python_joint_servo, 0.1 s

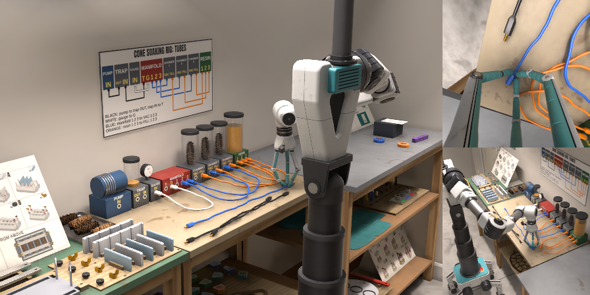R joints 39 72 -66 117 62 -78 49, 430 -411 863, -1 -8 -100, 100 -4 -1, 10, tips 0 -15 200, 4 3 200, -12 7 200. Torso joints 478. Base. Camera -890 1451 1634, 64 -72 -26, -75 -66 0
arm.servo_j([0.679, 1.252, -1.155, 2.041, 1.078, -1.365, 0.848])
arm.gripper.move(0.010)
arm.move_thumb(0.000, -0.015, 0.200)
arm.move_index(0.004, 0.003, 0.200)
arm.move_middle(-0.012, 0.007, 0.200)
torso.move(0.478)
base.move(0.000, 0.000, 0.000)

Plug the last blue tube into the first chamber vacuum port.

arm.servo_j([0.702, 1.262, -1.138, 2.068, 1.104, -1.399, 0.844])
arm.gripper.move(0.006)
arm.move_thumb(0.000, -0.014, 0.200)
arm.move_index(0.000, 0.000, 0.200)
